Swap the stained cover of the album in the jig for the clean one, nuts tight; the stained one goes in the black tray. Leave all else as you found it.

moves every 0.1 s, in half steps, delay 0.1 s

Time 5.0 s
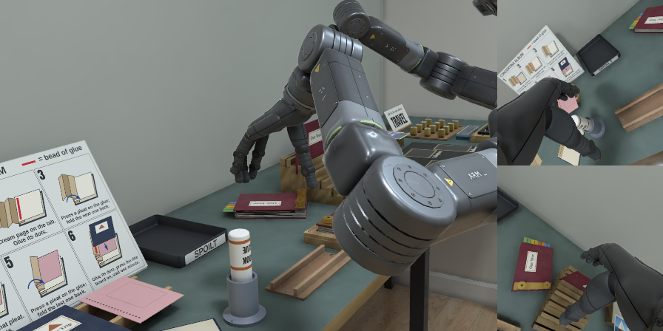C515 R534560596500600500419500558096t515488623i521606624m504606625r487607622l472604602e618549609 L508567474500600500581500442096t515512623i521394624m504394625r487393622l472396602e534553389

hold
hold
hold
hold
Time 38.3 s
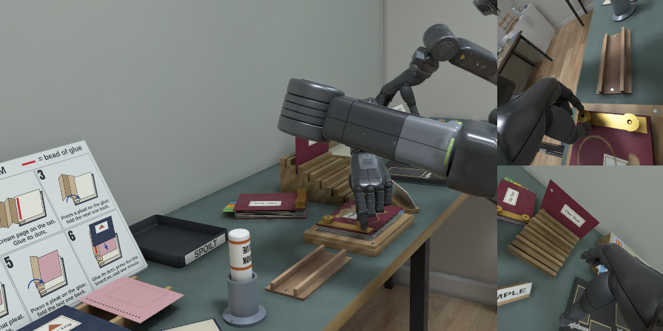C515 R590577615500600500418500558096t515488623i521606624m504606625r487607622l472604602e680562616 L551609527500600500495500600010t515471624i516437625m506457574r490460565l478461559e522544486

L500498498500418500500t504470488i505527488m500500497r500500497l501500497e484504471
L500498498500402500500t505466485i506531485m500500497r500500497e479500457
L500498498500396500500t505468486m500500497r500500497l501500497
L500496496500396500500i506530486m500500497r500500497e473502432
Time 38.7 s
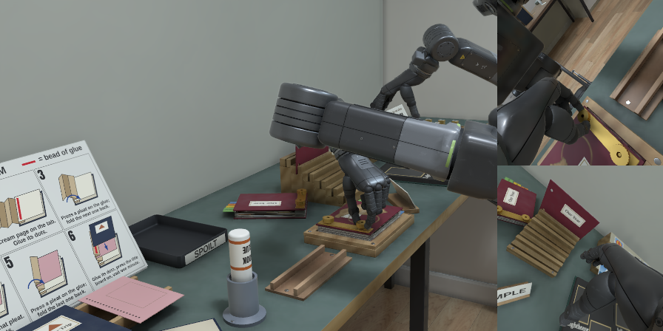C515 R590577615500600500418500558096t515488623i521606624m504606625r487607622l472604602e680562616 L551609527500600500432500574007t515469624i515437624m506456570r490460562l479461556e518544477

L502496496502396500500t504471488i505528488m500500497r500500497l500499498
L502498496502396500500t504474490i505525490m500500497r500499497l500500498e478494413
L500498496502398500500t503478492i503521492m500500497l500499498e486484415
L500498498500396500500t503481494i503518494m500500497r500499498l500499498
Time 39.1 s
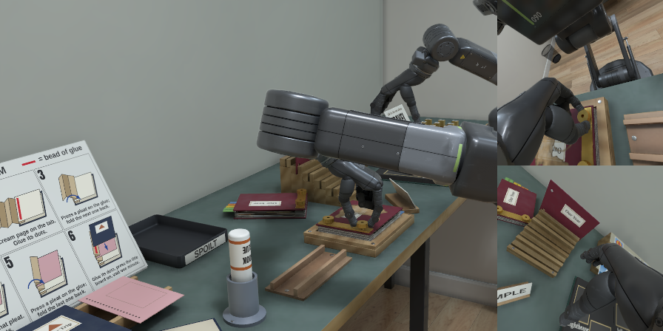C515 R590577615500600500418500558096t515488623i521606624m504606625r487607622l472604602e680562616 L551609527500600500400500505008t514469624i515437625m506456566r490460558l479460553e513543459

L502498498502396500500t503485495i503515495e500470412
L500498496502396500500t503486496i502514496m500499498r500499499l500499499
L502498496502400500500t502487496i502513496l500499499e522438438
L502498498502406500500t503484495i503517494m500499499r500499499
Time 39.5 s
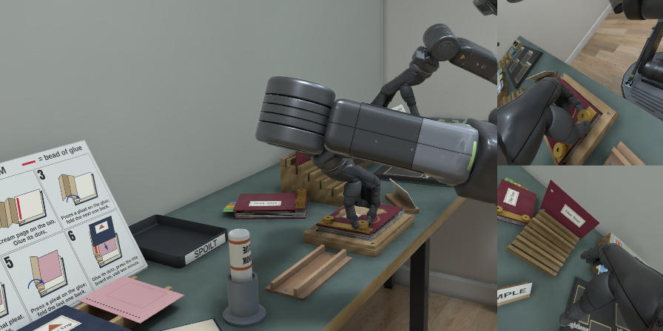C515 R590577615500600500418500558096t515488623i521606624m504606625r487607622l472604602e680562616 L551609527500600500426500433009t515470624i515437625m506456563r490459557l478459551e515533443

L502498498500426500500r499499499
L502496498500456500500t503483495r499498499
L502498498500476500500t503480494i502519493
L502498498500480502500t503479493i502520493
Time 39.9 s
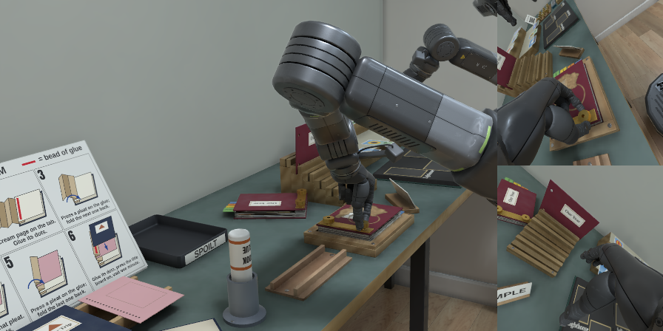C515 R590577615500600500418500558096t515488623i521606624m504606625r487607622l472604602e680562616 L551609527501600500457500409009t515470624i516437625m506455563r490457556l478458551e522519443

L502498498500482502500t503478493e534448526
L502498498500482500500t503479493
L500498498500482500500t503480493i503519493e530462522
L500498496500482500500t503481494i503517494e523472516
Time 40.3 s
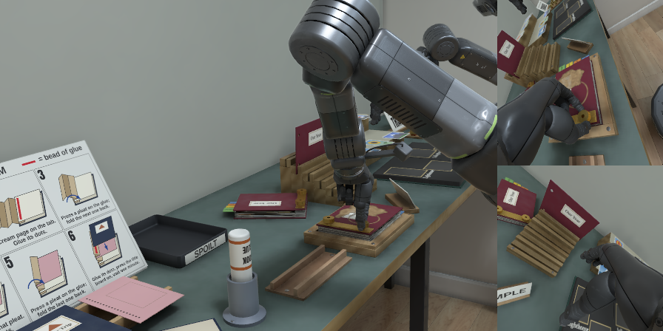C515 R590577615500600500418500558096t515488623i521606624m504606625r487607622l472604602e680562616 L551609527500600500471500404009t515470624i515437625m506455562r490457556l478458551e529509448

L500498496500482500500t503483495i503516495e515482509
L502498496500482500500i503515495e506492504
L502498496500482500500t502484495i502515495e496506494
L502498498500474500500t502486496i501514495e472532478
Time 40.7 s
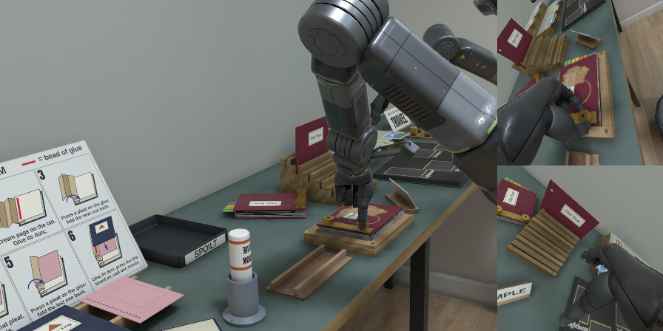C515 R590577615500600500418500558096t515488623i521606624m504606625r487607622l472604602e680562616 L551609527500600500482500402009t515470624i516437625m506455562r490457556l478458551e531507449

L502500498500454500500t503486496
L500498498500438500500e455562483
L500496498500426500500t504484495i502515495
L502498498500412500500t503483494i503517494e494510555
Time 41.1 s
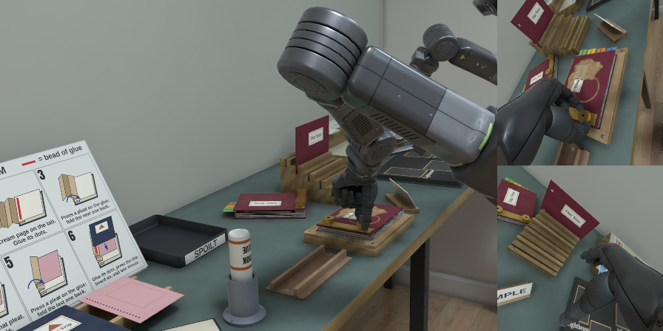C515 R590577615500600500418500558096t515488623i521606624m504606625r487607622l472604602e680562616 L551609527501600499525499403009t516470624i515437625m506455562r490457556l478458551e522518446

L502498500500400500500t502482494i503518494
L502498500500394502500t502481494e526482612
L500498498500394502500
L500498498500394500500
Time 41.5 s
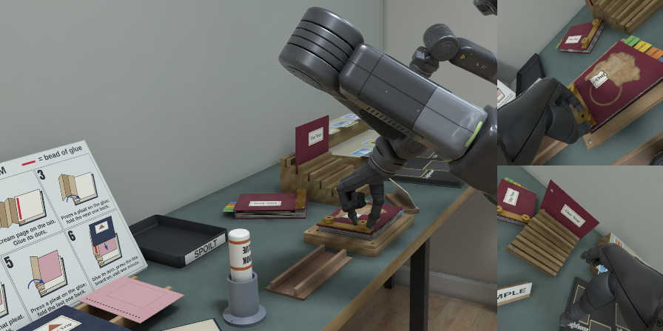C515 R590577615500600500418500558096t515488623i521606624m504606625r487607622l472604602e680562616 L551609527500600501580500440009t515470624i515437625m506455562r490457556l478458551e525517461

L500498498498394500500t503482494e512530587
L500498496498394500500
L502498496498398498500
L502496496498412498500e521510547
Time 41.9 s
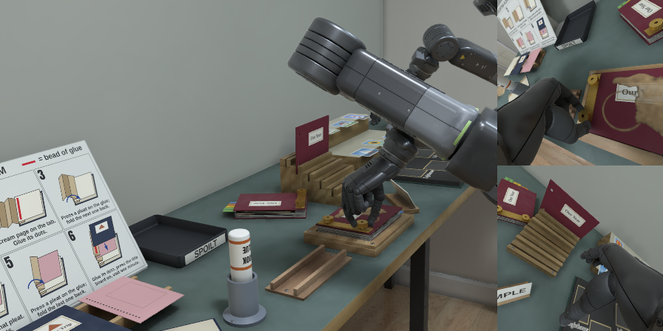C515 R590577615500600500418500558096t515488623i521606624m504606625r487607622l472604602e680562616 L551609527500600501597500523009t516470624i515437625m506455562r490457556l478458551e530522483

L502498498498434500500t502483494i503516494e520496531
L502496498498456500500
L502494498500474500500
L500494496500488500500t502481494i502518494
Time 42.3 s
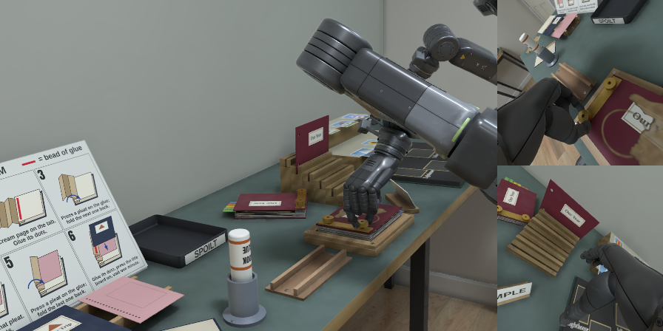C515 R590577615500600500418500558096t515488623i521606624m504606625r487607622l472604602e680562616 L551608527500600500583500556009t516470624i516437625m506455562r490457556l478458551e533522487

Lt503478492i503521492
hold
Lt502479493i503520493
Lt502480493
Li503519493
Lt501487496i502513496
L502498498502502500500t500497499i500503499
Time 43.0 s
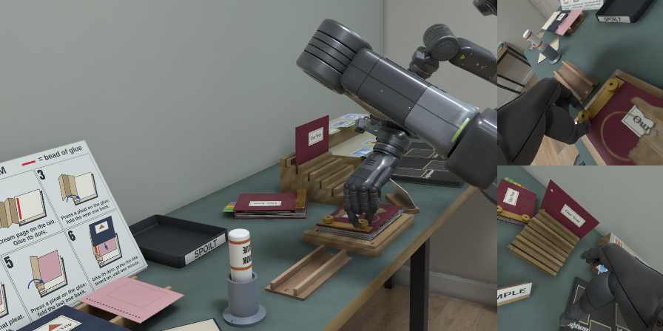C515 R590577615500600500418500558096t515488623i521606624m504606625r487607622l472604602e680562616 L551608527500600500582500557009t516470624i515437625m506455562r490457556l478458551e533522487

L502500498502506500500t500501500i500499500
L502500498500514500500t500501500i500499500
L500498498500526500500t500502500i500499500
L500498498500548500500t500502500i500498500
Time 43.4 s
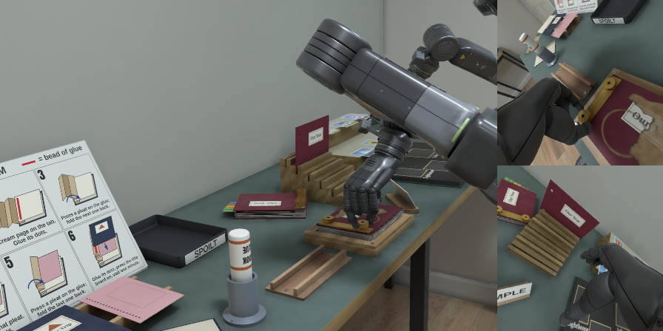C515 R590577615500600500418500558096t515488623i521606624m504606625r487607622l472604602e680562616 L552608527500600500588500548012t516472624i515434625m506455562r490457556l478458551e533522487

L500498498500570500500t500505500i500495500m500500502r500501502l500501501
L500498498500588500500m500503504r501504504l500500503e483486455
L500498496502598500500m500500506r500501505l500501504
L502498496502602500500m500500506r500501503l501503504e466496420
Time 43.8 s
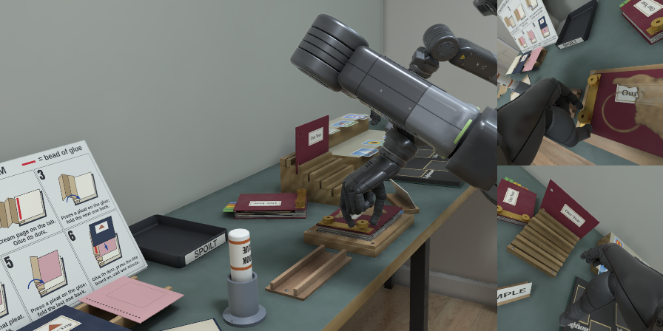C515 R590577615500600500418500558096t515488623i521606624m504606625r487607622l472604602e680562616 L551609527500600500599500487018t516477624i515430625m506457567r490459560l478459554e529520477

L500498498500604500500m500500506r500499504l501502505
L500498498500604500500m500500505e462512395
L500498496500602500500m500500502r500499503
L500498496502602500500m500500502r500500502l500500501e480520393
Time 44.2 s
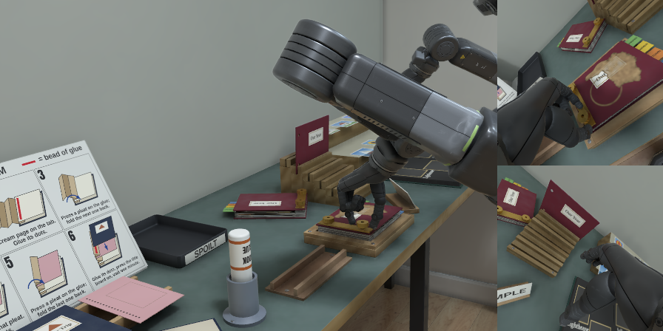C515 R590577615500600500418500558096t515488623i521606624m504606625r487607622l472604602e680562616 L552608527500600499568499427019t516477624i515429625m506457573r490459563l478461558e522521461

L500500498502596500500
L500498498502576500500r500501501
L500498498500558498500r500501501e510482471
L500498498500550498500e526458500
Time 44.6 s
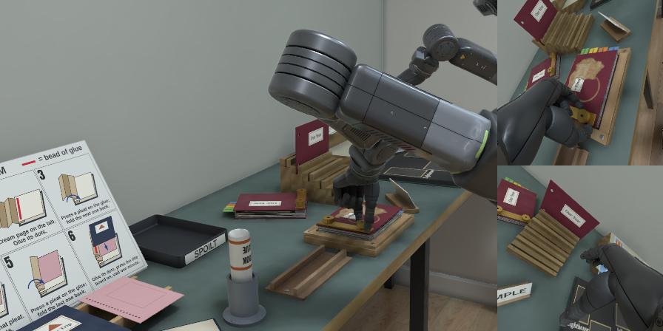C515 R590577615500600500418500558096t515488623i521606624m504606625r487607622l472604602e680562616 L552609527500600500506500400019t516477624i515429625m506457574r490459566l478461559e520522442

L500498500500548500500
L498496500502544502500e515478507
L498496500502540500500e483528487
L500500498500538500500e460568473
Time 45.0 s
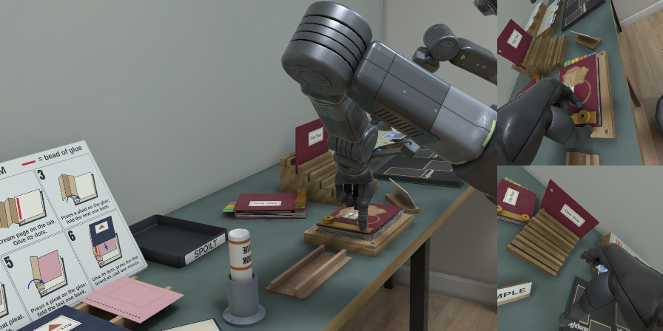C515 R590577615500600500418500558096t515488623i521606624m504606625r487607622l472604602e680562616 L552608528500600500473500404019t516477624i515429625m506457574r490460566l478461559e523518442

L500500496500536500500e458584475
L500500496500538500500e462586479
L502496498502544500500e469584488
L502498498500564500500e468600504
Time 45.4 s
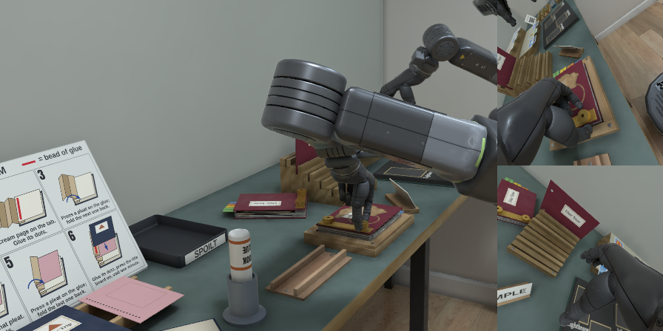C515 R590577615500600500418500558096t515488623i521606624m504606625r487607622l472604602e680562616 L552609527500600500446500416019t516477624i515429625m506457574r490460566l478461559e514536438

L500500498500584500500
L500500498500596500500
L502498498502602500500
L502498498502604500500e500522588
